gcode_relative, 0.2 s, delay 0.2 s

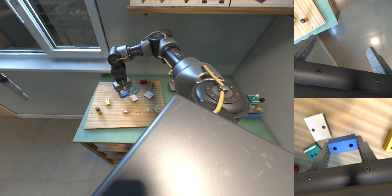R 541 -373 74, 0 0 -100, 30 95 0, 55. L 518 58 411, 0 0 -100, 0 100 0, 110. Base. Head -52 50. Camera 98 -60 659, 39 -50 -77, -79 -62 0

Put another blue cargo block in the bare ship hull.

T1 G91 G1 X-32.1 Y-44.8 Z8.6 A-0.1 B-0.1 C6.5 S49.2
